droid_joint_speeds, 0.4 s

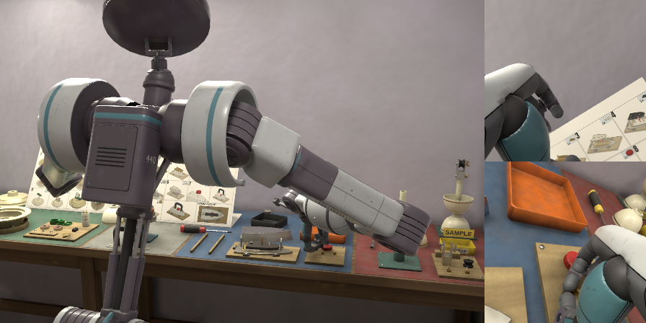R joints 59 51 -61 112 21 -83 83, 670 -268 20, 0 0 -100, 89 -46 0, 0, tips 24 45 133, 27 70 135, 9 55 84. L joints 68 44 -32 106 26 -76 40, 845 301 343, 36 5 -93, -93 -10 -36, 39, tips 22 -17 145, 22 -99 147, 9 -54 92. Torso joints 505. Base. Camera -988 -625 677, 92 35 -20, 36 -93 0

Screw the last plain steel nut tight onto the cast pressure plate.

[0.11, 0.08, 0.06, 0.19, 0.11, -0.09, -0.09, 1.00, 0.000, 0.000, 0.000, 0.000, 0.000, 0.000, 0.000, 0.000, 0.000, 0.00, 0.00, 0.00, 0.00, 0.00, 0.00, 0.00, 0.67, 0.000, 0.000, 0.000, 0.000, 0.000, 0.000, 0.000, 0.000, 0.000, 0.000, 0.000, 0.000, 0.000]
